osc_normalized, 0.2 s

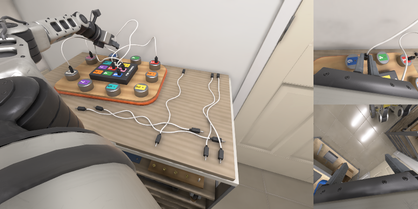R 343 -381 292, 0 0 -100, 0 100 0, 110. L 427 763 138, 74 21 -63, 27 -96 0, 12. Base. Head 49 44. Camera 94 62 424, 48 55 -69, 75 -66 0

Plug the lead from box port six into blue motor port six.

[0.000, 0.000, 0.000, 0.000, 0.000, 0.000, -1.00, -0.028, 0.116, -0.059, -0.003, 0.014, 0.000, 1.00, 0.000, 0.000, 0.000, 0.000, 0.000]
